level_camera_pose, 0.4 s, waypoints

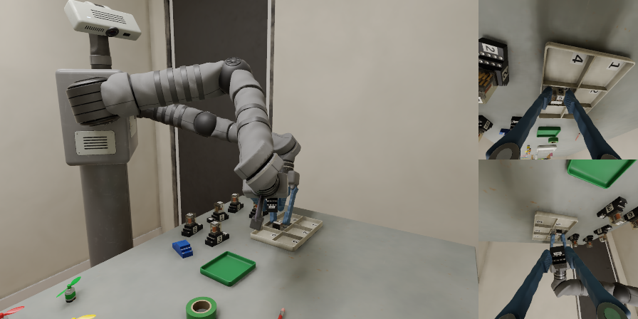R 87 295 797, 19 60 77, -98 7 19, 29. L 135 415 975, -11 90 -41, 84 -14 -53, 27. Camera 444, 0 21 98, 100 0 0
R522574449519560577402507519029 L534604494489590459584486447027

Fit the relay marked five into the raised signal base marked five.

R520574448514564576401510510000 L530577491485585450556465425000
